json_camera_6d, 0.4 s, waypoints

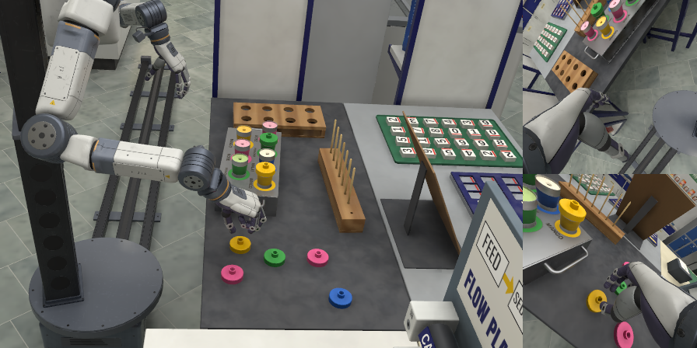R -47 126 1379, -5 79 61, 97 -9 20, 26, tips 15 27 124, 24 67 125, 7 68 125, -10 40 66, -21 39 60. L -298 -271 1797, -34 71 61, -89 -46 3, 96, tips 15 12 123, 21 -106 124, 4 -106 125, -13 -107 122, -28 -104 102. Base. Camera 953, 7 -82 -57
{"right": {"position": [-0.047, 0.126, 1.379], "rotation": [-0.217, -0.601, 0.769, 0.975, -0.090, 0.204], "gripper": 0.026, "thumb": [0.015, 0.027, 0.124], "index": [0.024, 0.067, 0.125], "middle": [0.007, 0.068, 0.125], "ring": [-0.010, 0.040, 0.066], "little": [-0.021, 0.039, 0.060]}, "left": {"position": [-0.298, -0.271, 1.797], "rotation": [-0.300, 0.537, -0.788, -0.890, -0.456, 0.029], "gripper": 0.096, "thumb": [0.015, 0.012, 0.123], "index": [0.021, -0.106, 0.124], "middle": [0.004, -0.106, 0.125], "ring": [-0.013, -0.107, 0.122], "little": [-0.028, -0.104, 0.102]}, "base": [0.000, 0.000, 0.000]}

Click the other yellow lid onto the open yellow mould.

{"right": {"position": [-0.048, 0.154, 1.398], "rotation": [-0.216, -0.606, 0.765, 0.975, -0.094, 0.201], "gripper": 0.026, "thumb": [0.015, 0.026, 0.124], "index": [0.024, 0.067, 0.125], "middle": [0.007, 0.069, 0.125], "ring": [-0.010, 0.040, 0.066], "little": [-0.021, 0.039, 0.060]}, "left": {"position": [-0.298, -0.271, 1.797], "rotation": [-0.300, 0.537, -0.788, -0.890, -0.456, 0.029], "gripper": 0.096, "thumb": [0.015, 0.012, 0.123], "index": [0.021, -0.106, 0.124], "middle": [0.004, -0.106, 0.125], "ring": [-0.013, -0.107, 0.122], "little": [-0.028, -0.104, 0.102]}, "base": [0.000, 0.000, 0.000]}
